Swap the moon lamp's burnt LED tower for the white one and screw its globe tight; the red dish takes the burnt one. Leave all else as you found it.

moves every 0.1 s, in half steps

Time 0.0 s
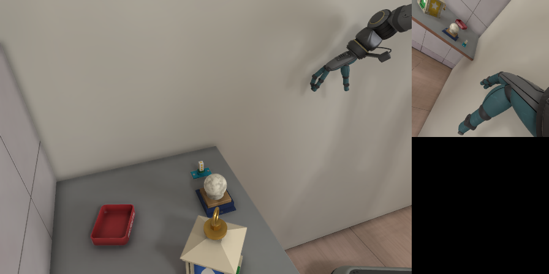C535 R597600461500600500400500503081t513490603i518589604m503590605e659523401

hold
B502499504
B509498513
R498500500 B518496525
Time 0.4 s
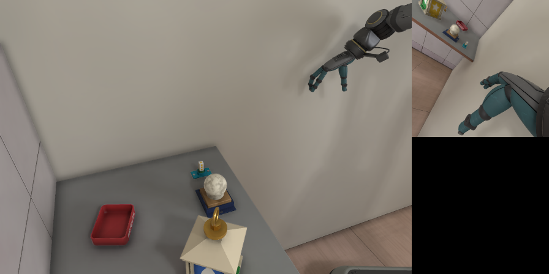C535 R593599460500600500400500500081t513490603i518589604m503590605e657523401

B528494538
B536492551
B543491561
B548490569
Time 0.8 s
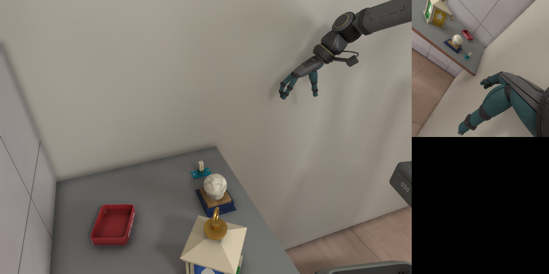C535 R566600448500600500401500485081t513490603i518589604m503590605e640523399

B553490574
B555490578
B556490579
B555489579
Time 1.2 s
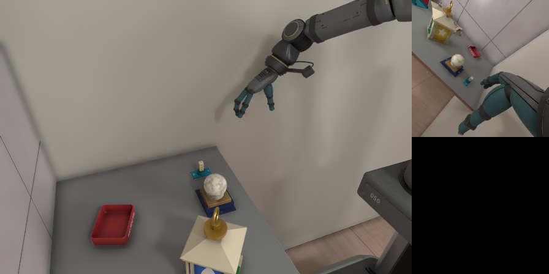C535 R530600423500600500407500463081t513490603i518589604m503590605e614523392

B553490575
B549490570
B544491562
B537492552
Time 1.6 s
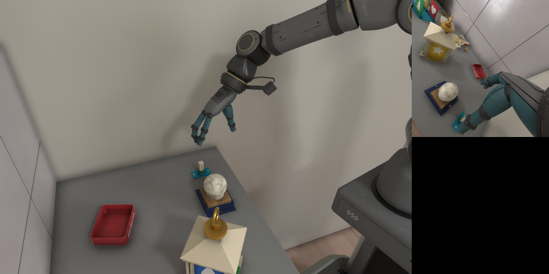C535 R504600395500600500416500446081t513490603i518589604m503590605e592523381

B528494540
B519496528
B510498515
hold
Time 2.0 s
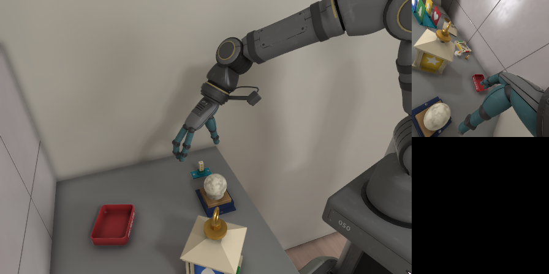C535 R496600384500600500420500440081t513490603i518589604m503590605e583523375

hold
hold
hold
R500502500500502500500
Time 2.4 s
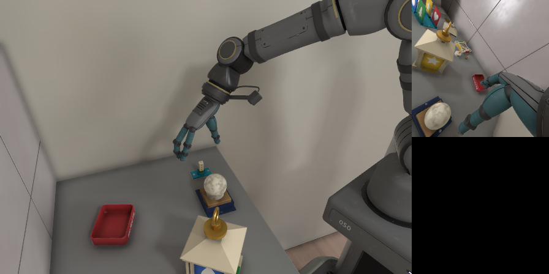C535 R497600384500600500420500440081t513490603i518589604m503590605e583523375

R506508501500512500500t500505501i500495501m500495500
R512516500500528500500
R516522499500556500500t500504501i500495501m500495500
R518526501500580500500t500505501i500497501m500499500
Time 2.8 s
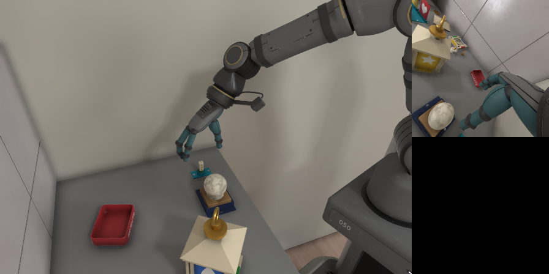C535 R498602384500600500411500455077t513494604i518584605m503585605e585522374

R520524500500596500500t500512501i500493501m500497500
R520524500500602500500t500504501i500498500m500499500
R516520501500594500500t500508501i500495500m500496500
R512516498500584502500t500494499i500504499m500499500
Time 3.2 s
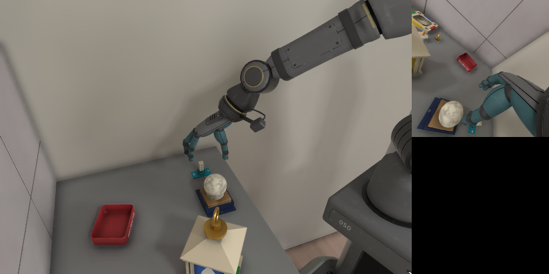C535 R502606385502600500400502504066t513502606i518579606m503582605e592519369

R508514498500576502500
R506514497499572504500m500501500
R506514499500574502500
R506514501500578502500
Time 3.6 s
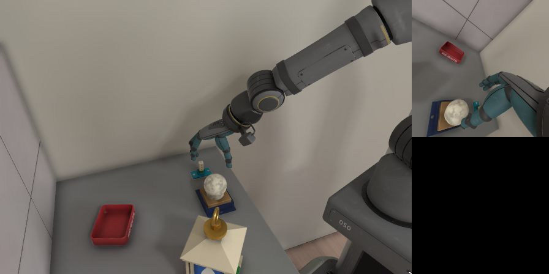C535 R504609384502600499409502541074t513496605i518583605m503583605e593519365

R507516503502588502500
R505520503503598504500
R505522503503604504500
R507526503503608504500
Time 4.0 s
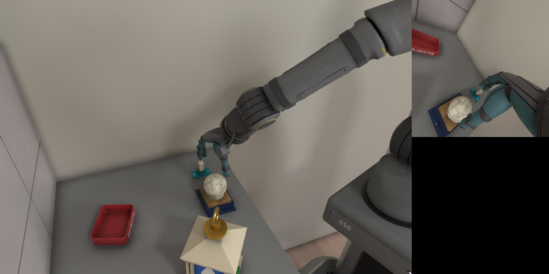C535 R505612385501600499440501580074t513496604i518583605m503583605e588520360

R507526503502610502500
R506528501502610500500
R504528499500610500500
R504530497500608500500
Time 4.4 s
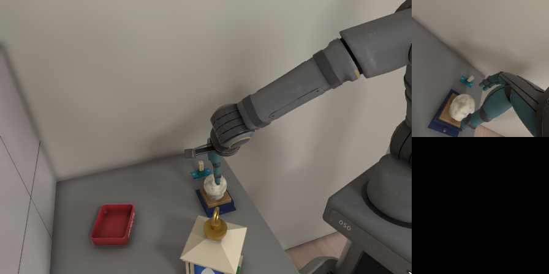C535 R506616385500600500495500600074t513496604i518583605m503583605e577526353

R502530498500608500500
R502530498500608500500
R500534498500606500500
R500538498500600500500
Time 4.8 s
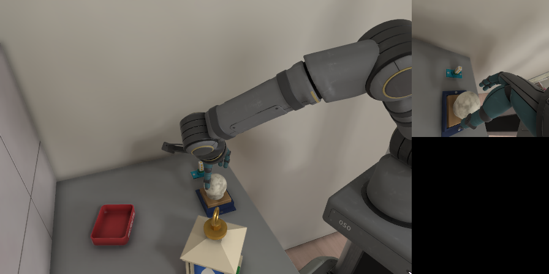C535 R506621385499600500550500587074t513496604i518583605m503583605e565535349

R500540500500576498500
R500540500500548498500
R500534500
R500524500
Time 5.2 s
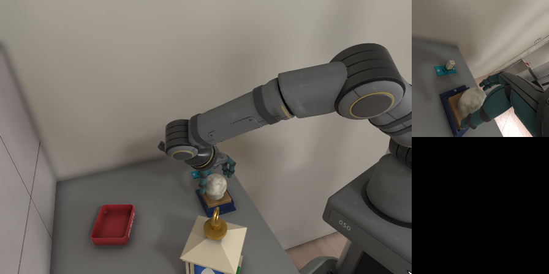C535 R506627385500600500571500570074t513496604i518583605m503583605e557543350

R500514500
hold
hold
hold
hold
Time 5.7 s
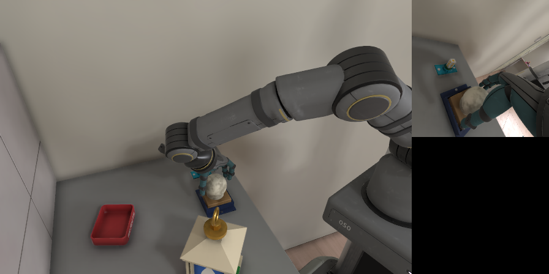C535 R506628385500600500571500570074t513496604i518583605m503583605e557544350

R500500498t500506500i500494500m500494500
R500502498500498500500t500511500i500489500m500489500
Rt500512500i500488500m500488500
Rt500510500i500490500m500490500
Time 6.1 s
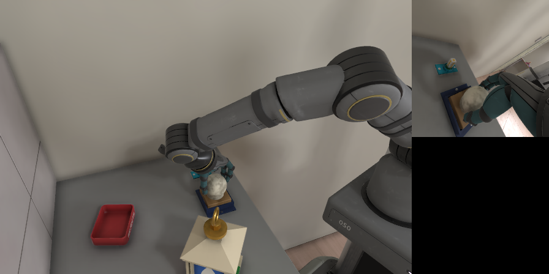C535 R506628385500600500571500570054t513506605i518572605m503572605e557544350

Rt500507500i500496500m500497500
Rt501518498i500489499m500495499
Rt502529495i499483498m500492498
R500500500500496500500t502530494i499481497m500491498
R500500500500484500500t502531493i499479496m500488498
R500500500500464500500
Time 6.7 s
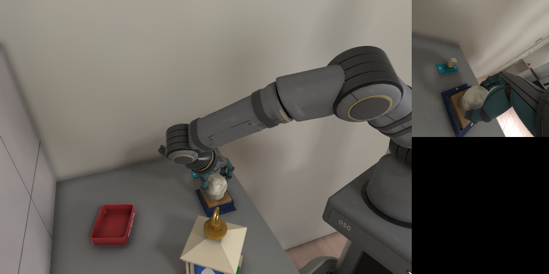C535 R506628385500600500569500572049t513509605i518570605m503570605e557544349

R500500500500436500500t501530493
R500500498500408500500t500527494i500482497m501490498
R500500498500388500500t497524496i500485498m501492499
R500500498500378500500t496520497i500487499m502494499
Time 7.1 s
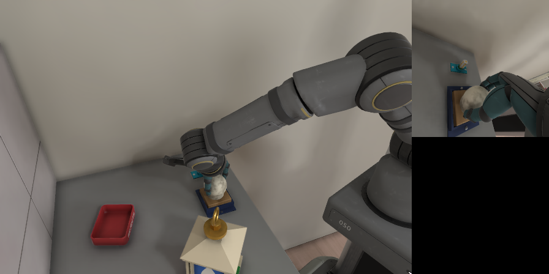C535 R506628385500600500536500593048t515508605i517570605m502569605e563538347

R500500498500374500500t496517498i500490499m501495499
R502500498500372500500t497514499i500491500
R502500498500372500500t499513499i500492500m501496500
R503500495500372500500t500518498i500490499m501494499
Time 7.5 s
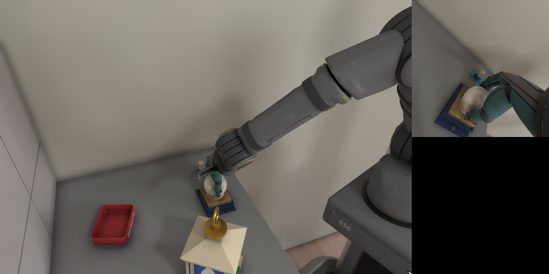C535 R506628385500600500470500595050t512507605i518569605m503570605e574529349

R503500495500372500500t501526496i499485498m501492499
R503500495500372500500t502532493i499481497m500489498
R504500497500372498500t502532493
R504500497500372498500t502532493i499480497e507490537
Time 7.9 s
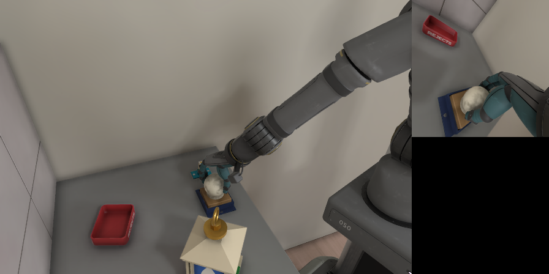C535 R506628384500600500417500555049t512508604i518569605m503570605e580524354

R504500501500372500500t502529494i499482497
R504500501500372500500t502526495i499484497m501490498
R504500501500372500500t502522496i499486498m501492498
R504500501500372498500t501518498i499489499m501493499
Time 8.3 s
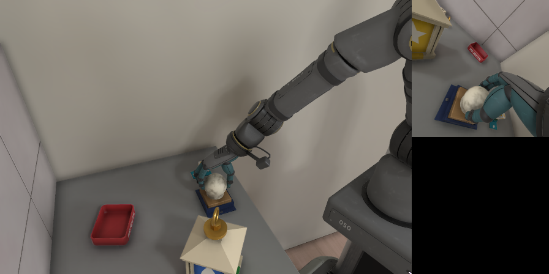C535 R506628384500600501400500491049t512508604i518569605m504570605e577525359

R505500503500372498500t501516498i499490499m500494499
R505498503500372498500t501515498i499491499
R505500503498372498500m500495499
R503500504498372498500t501518498i499488499m501493499
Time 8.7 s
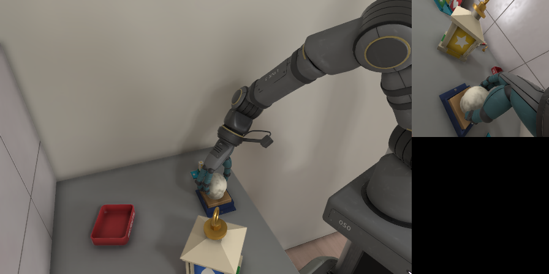C535 R506628384500600501429500430050t512508604i518570605m503570605e567531363

R503500504498372498500t501523497i500486499m501492499
R502500502500374498500t502525496i500484498m501490498
R502500502500376498500t502526496i499483498
R500500502500380498500
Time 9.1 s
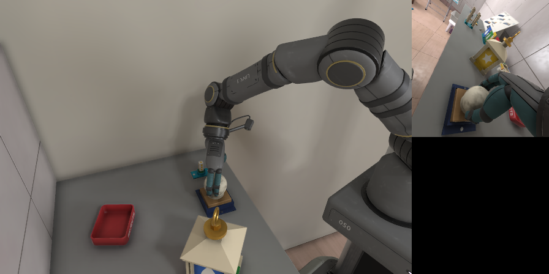C535 R507628384500600500488500401049t513508604i518570605m504570605e558540367

R500500500500396498500t502525496
R500500502500416500500
R500500500500446500500t501523496i500485498m500491499
hold
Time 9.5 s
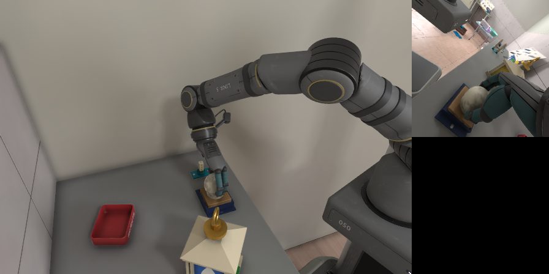C535 R507628385500600500537500407049t513508604i518570605m503570605e552547368

hold
Rt501521497i499487499m501492499
hold
Rt501520498i499488499m501493499
Rt501515498i499491499m500494499
R500498498t500505500i500497500m500498500
Rt500499500i500501500m500501500
R500496498500502500500t500499500i500501500
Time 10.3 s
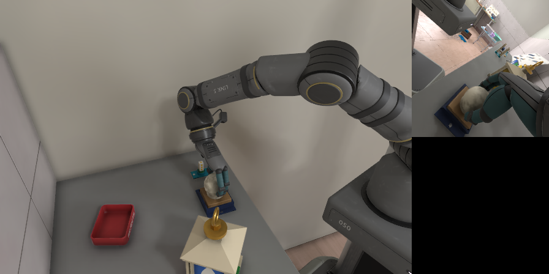C535 R507628385500600500541500409052t513506605i518571606m503571605e552548368

R500498500500506500500t500499500i500502500m500502500
R500498500500518500500t500499500i500503500m500503500
R500498500500534500500t500495500i500506500m500506500
R500498500500558500500t500494500i500507500m500506500
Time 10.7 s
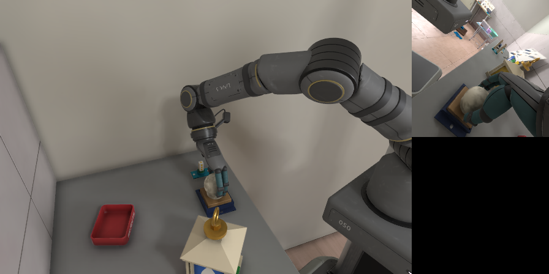C535 R507628385500600500531500405059t513503605i518575606m503575605e553547368

R500498498500582500500t500495500i500504500
R500500498500606500500t500498500
R500498498500626500500
R500498498500638500500
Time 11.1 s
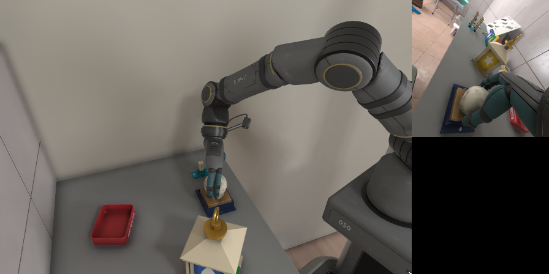C535 R506628384500600500477500403065t512500605i518578606m503578605e558540367

R500498498500644500500
R500500498500646500500
R500500500498648500500
R502500500498648500500
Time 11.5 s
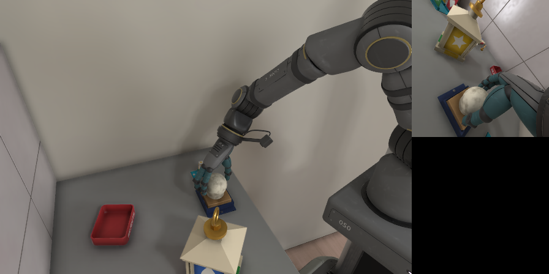C535 R506627384500600500415500447065t512500605i518578606m503578605e569530362

R502500500500648500500
R502500502500648500500
R502500502500648500500
R502500502500648500500e528488488
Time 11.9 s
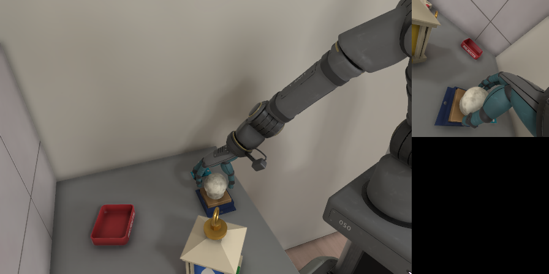C535 R506627384500600499402500522065t512500605i518578606m503578605e580524358

R500500502502648500500
R500498500502648500500
R500498500502648498500
R501500496500646498500
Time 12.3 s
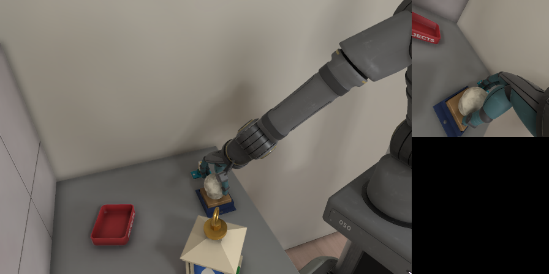C535 R506627385499600500447499585065t512500605i518578606m503578605e579525355

R501502496500646498500
R501502496500646498500
R501502496500644498500
R501502496500634498500
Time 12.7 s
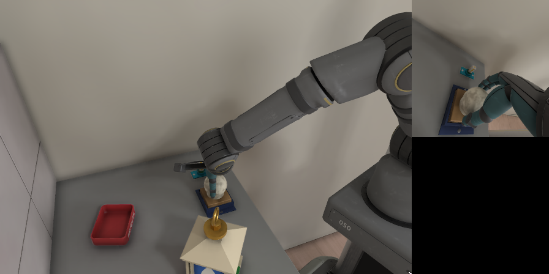C535 R506627385499600500521500598065t512500605i518578606m503578605e568533350

R502502498500618498500e432562509
R502500498500596498500
R502500500498574500500
R502500500498546500500
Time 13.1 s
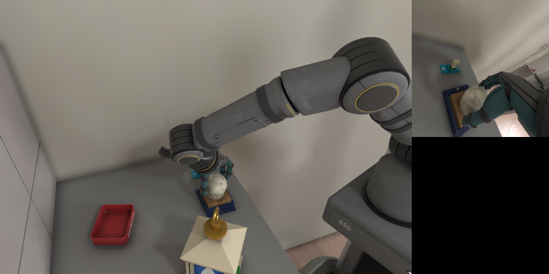C535 R506627384500600500566500575065t512500605i518578606m503578605e559542351

R502500500500524500500
hold
hold
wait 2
R498502500t500505500i500495500m500495500
